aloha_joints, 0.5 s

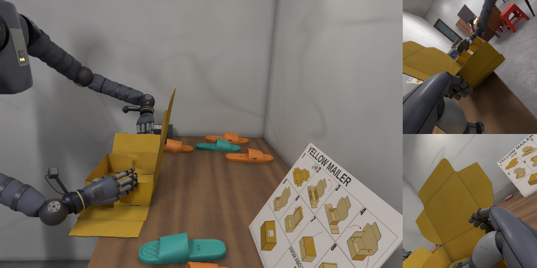R joints -19 3 14 84 130 -55 -55, 414 -188 100, 44 90 -5, 85 -40 33, 82, tips 15 -2 124, 21 95 125, 4 94 125, -13 96 121, -28 96 106. L joints 42 41 -58 61 121 -73 -113, 517 207 81, 9 -37 -93, 25 91 -34, 57, tips 15 -10 124, 21 -83 125, 4 -83 125, -13 -84 122, -28 -86 109. Torso joints 820. Base. Camera 437 -1201 529, 22 94 -28, 98 -22 4
[0.740, 0.708, -1.004, 1.058, 2.115, -1.272, -1.969, 0.60, 0.015, -0.010, 0.124, 0.021, -0.083, 0.125, 0.004, -0.083, 0.125, -0.013, -0.084, 0.122, -0.028, -0.086, 0.109, -0.333, 0.049, 0.251, 1.465, 2.264, -0.961, -0.965, 0.85, 0.015, -0.002, 0.124, 0.021, 0.095, 0.125, 0.004, 0.094, 0.125, -0.013, 0.096, 0.121, -0.028, 0.096, 0.106, 0.820, 0.000, 0.000, 0.000]

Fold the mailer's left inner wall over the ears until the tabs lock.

[0.744, 0.726, -1.013, 1.331, 2.044, -1.145, -1.727, 0.60, 0.015, -0.010, 0.124, 0.021, -0.083, 0.125, 0.004, -0.083, 0.125, -0.013, -0.085, 0.122, -0.028, -0.086, 0.109, -0.321, 0.046, 0.255, 1.435, 2.271, -0.979, -0.977, 0.88, 0.012, -0.004, 0.123, 0.021, 0.095, 0.125, 0.004, 0.095, 0.125, -0.017, 0.096, 0.122, -0.028, 0.098, 0.105, 0.820, 0.000, 0.000, 0.000]
